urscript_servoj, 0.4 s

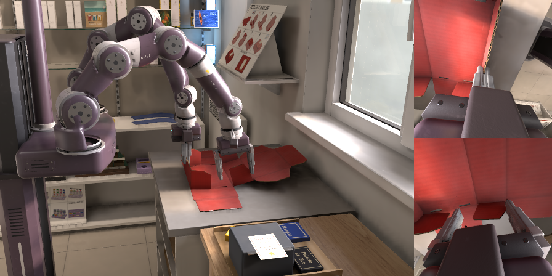R joints -11 38 25 79 -3 30 -76, 529 -103 54, 13 0 -99, 99 0 13, 94. L joints -27 30 20 106 0 23 -64, 386 24 60, 0 0 -100, -100 2 0, 3. Torso joints 685. Base. Camera 177 -1361 598, 19 93 -31, 98 -20 1
servoj([-0.1944, 0.6704, 0.4426, 1.3791, -0.0548, 0.5260, -1.3317]) # right
rq_move(0) # right
servoj([-0.4707, 0.5273, 0.3534, 1.8567, 0.0000, 0.3999, -1.1210]) # left
rq_move(248) # left
set_torso([0.685])
set_base([0.000, 0.000, 0.0000])

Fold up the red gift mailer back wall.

servoj([-0.2036, 0.5617, 0.4492, 1.4823, -0.0162, 0.6086, -1.3549]) # right
servoj([-0.4719, 0.5380, 0.3551, 1.8495, -0.0063, 0.3970, -1.0968]) # left
rq_move(255) # left
set_base([0.000, 0.000, -0.0003])
